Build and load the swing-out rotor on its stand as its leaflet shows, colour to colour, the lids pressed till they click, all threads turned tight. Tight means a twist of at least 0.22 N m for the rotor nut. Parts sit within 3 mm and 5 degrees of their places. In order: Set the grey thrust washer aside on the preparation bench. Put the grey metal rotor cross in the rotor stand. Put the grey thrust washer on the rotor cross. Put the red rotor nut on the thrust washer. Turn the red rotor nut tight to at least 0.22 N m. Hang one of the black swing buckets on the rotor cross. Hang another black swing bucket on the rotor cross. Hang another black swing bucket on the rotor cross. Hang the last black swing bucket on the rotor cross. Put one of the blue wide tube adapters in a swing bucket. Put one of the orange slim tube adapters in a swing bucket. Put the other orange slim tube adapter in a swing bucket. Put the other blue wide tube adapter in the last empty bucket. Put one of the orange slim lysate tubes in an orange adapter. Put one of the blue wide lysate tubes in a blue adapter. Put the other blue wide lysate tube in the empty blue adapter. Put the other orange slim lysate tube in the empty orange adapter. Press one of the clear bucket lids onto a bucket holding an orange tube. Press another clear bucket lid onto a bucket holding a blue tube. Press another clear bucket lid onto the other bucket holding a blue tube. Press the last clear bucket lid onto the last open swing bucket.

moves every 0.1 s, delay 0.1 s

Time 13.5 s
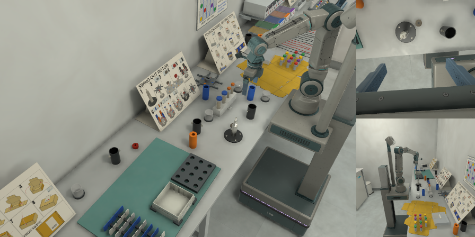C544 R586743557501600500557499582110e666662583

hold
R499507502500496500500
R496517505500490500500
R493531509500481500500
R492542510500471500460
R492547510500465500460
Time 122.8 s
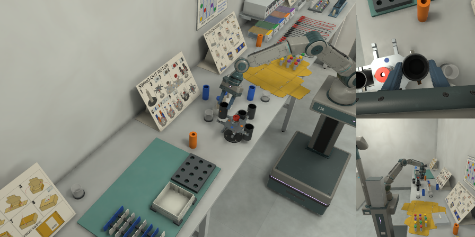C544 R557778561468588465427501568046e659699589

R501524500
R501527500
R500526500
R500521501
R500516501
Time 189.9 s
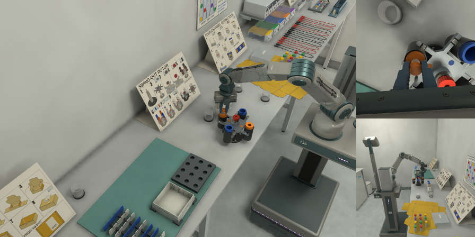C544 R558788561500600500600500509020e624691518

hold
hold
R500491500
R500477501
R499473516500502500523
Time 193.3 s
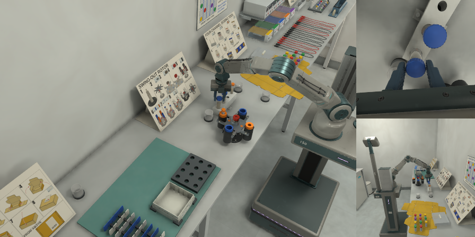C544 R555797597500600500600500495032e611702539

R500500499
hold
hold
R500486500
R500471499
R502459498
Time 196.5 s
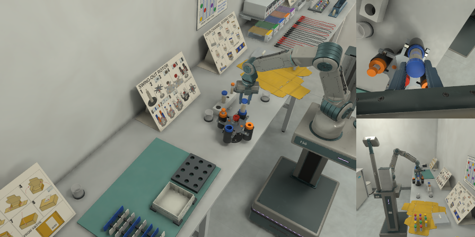C544 R584778566499600499600500493032e645675520

R500520501
R500512500
R500507500
hold
hold
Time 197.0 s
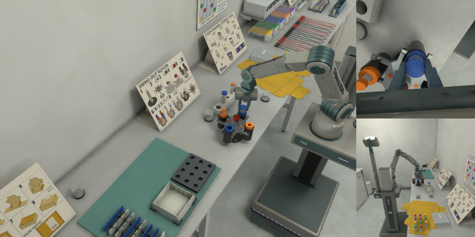C544 R584787566499600499600501493032e640678520

R500501500500500500512
hold
hold
hold
R500497500
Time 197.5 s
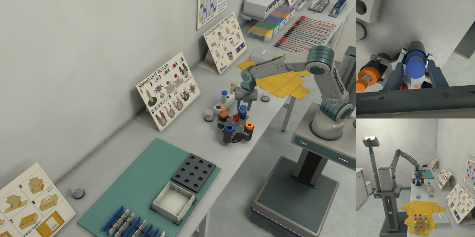C544 R584788566499600499600501493044e640678520

R500488500
R499479503500499500511
R493478517500492500500
R484483533501483499500
R478492546501473499500
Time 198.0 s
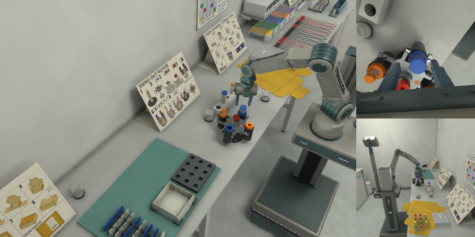C544 R583780570499600499600501500055e642676522

R477499549500467499500
R478503550500464500500
R477505549500464500500
R477507548501466500500
R478509547501469500500
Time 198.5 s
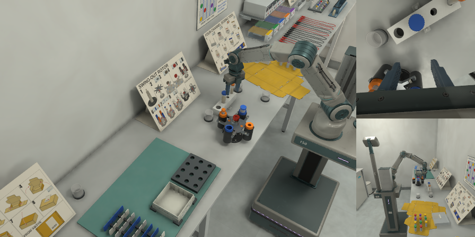C544 R570780595500600499583500556055e629683539

R483511537501477500500
R489511524500486500500
R495507510500493500500
hold
R500500500
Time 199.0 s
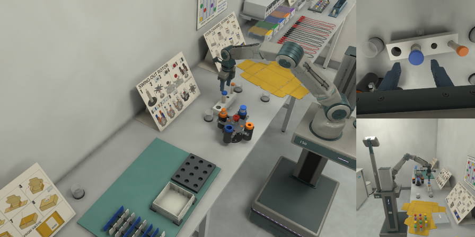C544 R564785609501600499562500578055e620692552

hold
R500501500
R501507500
R501514500
R501520500
R500522500e492508499
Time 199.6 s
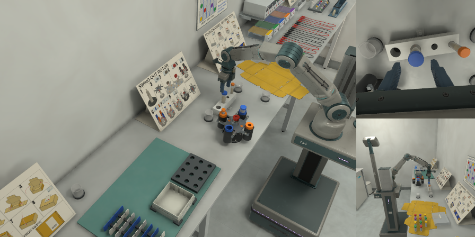C544 R564788609500600500562500578055e620693552

R500519500e493508499
R500515499
R500510500
R500506500
hold
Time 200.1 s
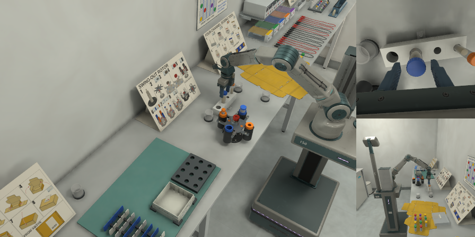C544 R564796609500600500562500578055e617696553

hold
R501499500500500501474
R500500500
R500500500
hold
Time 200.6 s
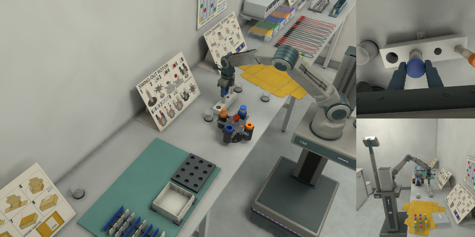C544 R564797609500600500562500578032e617696553

hold
hold
R500487500
R500474500
R501461499
R502457496
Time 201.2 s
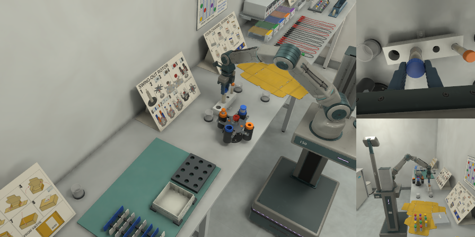C544 R564790609499600500562501578032e618694552

R507456481
R513460464500499499500
R517465449
R517470444500499500500
R514474441500498500500
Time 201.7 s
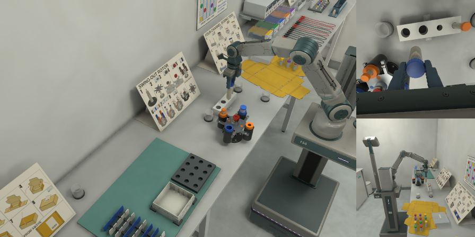C544 R569770593500600500561500579032e631682543

R510476439
R502478438499498499500
R496479438499498499500
R489481438499498500500
R484485437499498500500
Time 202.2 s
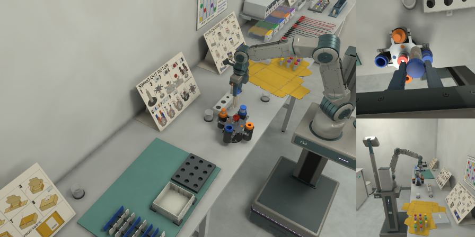C544 R572758562500600500559500581032e648672531

R479492439
R477502444500498500500
R483512461
R491518478
R497513493
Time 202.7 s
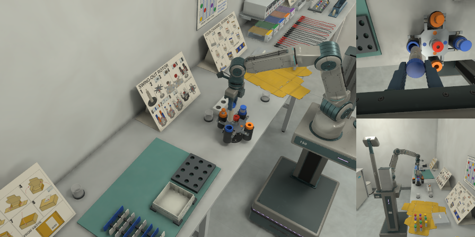C544 R563757536501600500556499583032e646674522

R499505498
hold
hold
R500500501
hold
R500500501
R500500501
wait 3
R501505500
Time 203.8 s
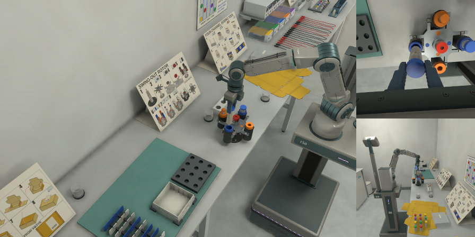C544 R562761535500600500556500583032e645675521

R502509499e499502496
R502512499e498502495
R501512499
R500514500
R500517500
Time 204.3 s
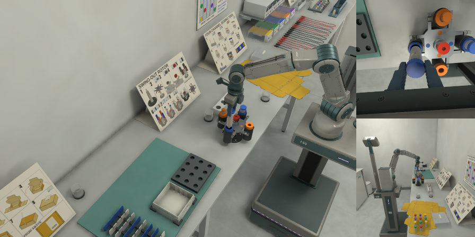C544 R563766535500600500556500583032e644676519

R500523500
R500529500
R500533500
R500533500
R500527500
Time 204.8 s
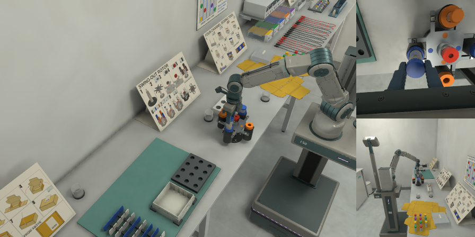C544 R563780535500600500557500582032e639679518

R500521501
R500513501
R500507501
R500502500
hold
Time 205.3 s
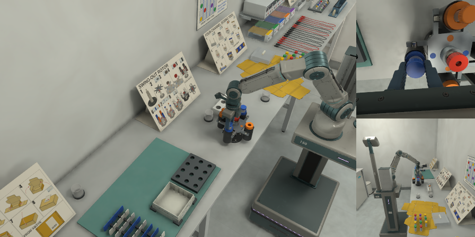C544 R563787535500600499557500582032e635682517

hold
R500500500
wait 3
R500500500500500500512
hold
hold
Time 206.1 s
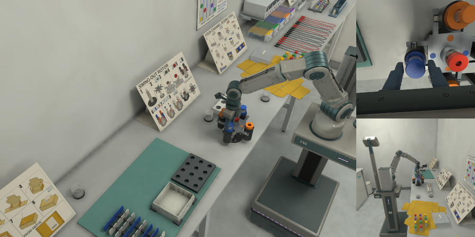C544 R563787535500600500557500582044e635682517

hold
R500496500
R500485500
R501478509500499500495
R505479529500497500500
R508487549500495500500
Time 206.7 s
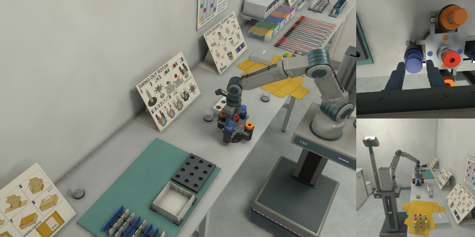C544 R563782536500600500556500583039e637680518

R510494560500494500500
R511498563500493500500
R512501565500491500500
R511502565500490500500
R511502565501490500500
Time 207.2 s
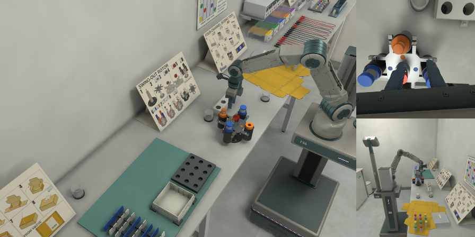C544 R568779568500600499544501590039e637678531

R511502565501490499500
R512502565501490499500
R511503565500490500500
R511503564500490500500
R511504564501491500500
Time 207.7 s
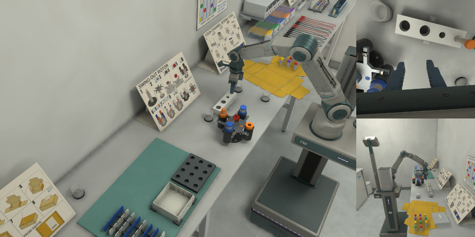C544 R573780602500600499527501596039e632681548

R511506563501492500500
R510508556501494500500
R507509542500496500500
R504509524500497500500
R502506510
